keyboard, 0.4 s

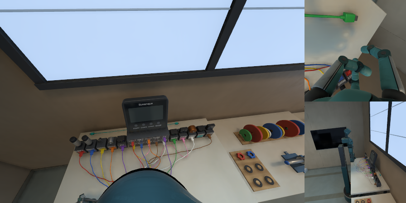R -380 773 -26, -68 73 5, -73 -69 5, 38, tips 0 30 106, 22 13 152, -22 13 153. Base. Head -8 45. Camera 849, 0 71 70, 100 0 0

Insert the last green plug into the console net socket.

> d13 f13 s49 q15
